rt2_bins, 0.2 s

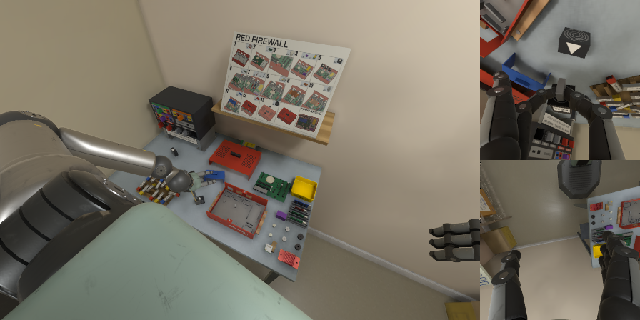R 384 -271 1329, 0 0 -100, 0 100 0, 126, tips 0 -75 145, 23 74 147, 0 74 147, -23 74 147. L 371 467 949, 41 28 -87, -80 57 -19, 6, tips 0 13 144, 23 -86 142, 0 -10 146, -23 -87 140. Base. Camera 118 44 1654, 53 36 -76, 56 -83 0

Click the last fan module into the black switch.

0 128 128 128 128 128 128 0 128 128 128 128 128 128 128 128 128 128 128 128 135 142 154 128 128 110 255 128 128 128 128 128 128 128 128 128 128 130 129 128 128 128
